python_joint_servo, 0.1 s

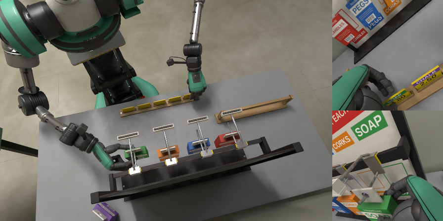R joints 35 28 -24 105 43 -46 70, 617 -57 917, 22 86 -45, 96 -26 -3, 22, tips 15 25 124, 24 62 126, 7 62 126, -10 43 56, -22 42 51. L joints 67 89 -79 124 56 -39 34, 457 307 792, 0 0 -100, -96 27 0, 19, tips 15 -28 124, 24 -62 126, 7 -63 125, -10 -40 66, -22 -39 60. Torso joints 197. Base. Camera 784 16 1605, -35 16 -92, 47 88 -3
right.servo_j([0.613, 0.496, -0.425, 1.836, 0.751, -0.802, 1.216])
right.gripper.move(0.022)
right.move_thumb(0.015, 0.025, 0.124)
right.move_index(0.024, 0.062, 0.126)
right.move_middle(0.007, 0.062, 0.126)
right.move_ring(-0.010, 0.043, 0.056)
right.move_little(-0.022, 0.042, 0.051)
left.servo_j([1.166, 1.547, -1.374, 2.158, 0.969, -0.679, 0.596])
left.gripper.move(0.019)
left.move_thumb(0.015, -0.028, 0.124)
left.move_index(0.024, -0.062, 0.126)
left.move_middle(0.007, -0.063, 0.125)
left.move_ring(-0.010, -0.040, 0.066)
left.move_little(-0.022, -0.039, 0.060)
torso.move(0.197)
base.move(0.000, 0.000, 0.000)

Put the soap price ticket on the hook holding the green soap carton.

right.servo_j([0.656, 0.486, -0.433, 1.758, 0.791, -0.780, 1.169])
right.gripper.move(0.008)
right.move_thumb(0.017, 0.043, 0.119)
right.move_index(0.022, 0.053, 0.123)
right.move_middle(0.006, 0.054, 0.122)
right.move_little(-0.021, 0.041, 0.051)
left.servo_j([1.154, 1.538, -1.381, 2.150, 0.941, -0.667, 0.614])
left.gripper.move(0.011)
left.move_thumb(0.015, -0.032, 0.124)
left.move_index(0.024, -0.056, 0.126)
left.move_middle(0.007, -0.058, 0.125)
left.move_little(-0.021, -0.039, 0.060)
